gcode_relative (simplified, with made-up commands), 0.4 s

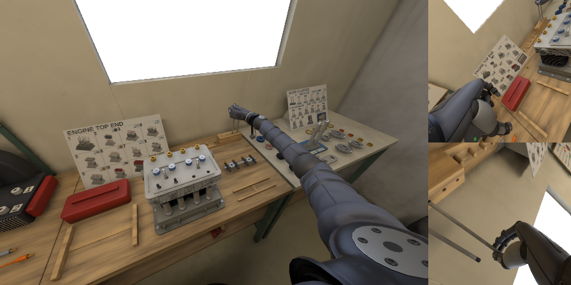R 816 -465 244, 92 -40 0, 40 92 0, 3, tips 15 36 124, 24 54 125, 6 54 126, -10 42 56, -22 42 51. L 469 371 351, -1 0 -100, -91 42 1, 43, tips 15 -7 125, 15 -87 126, 6 -43 74, -10 -40 66, -21 -39 60. Base. Head -23 39. Camera 129 -34 626, 72 -31 -63, -39 -92 0

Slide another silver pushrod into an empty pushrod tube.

T1 G91 G1 X0.1 Y-0.3 Z11.2 A0.0 B0.0 C0.0 S0.0
T2 G91 G1 X0.0 Y0.0 Z0.0 A0.0 B0.0 C0.0 S42.4
